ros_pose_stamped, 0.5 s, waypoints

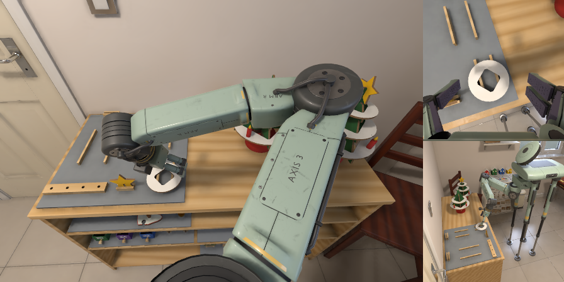R 620 124 100, 39 -13 -91, -31 -95 0, 120. Base. Head -3 46. Camera 237 -4 595, 70 -3 -72, -5 -100 0
pose: {position: {x: 0.6195, y: 0.1235, z: 0.1003}, orientation: {x: 0.965, y: -0.152, z: 0.209, w: 0.035}}
gripper: {position: 0.1200}
base: {forward: 0.0000, left: 0.0000, turn_left: 0.000}
head: {pan: -0.050, tilt: 0.799}

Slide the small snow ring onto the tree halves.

pose: {position: {x: 0.6170, y: 0.1397, z: 0.0926}, orientation: {x: 0.965, y: -0.145, z: 0.215, w: 0.032}}
base: {forward: 0.0000, left: 0.0002, turn_left: 0.000}
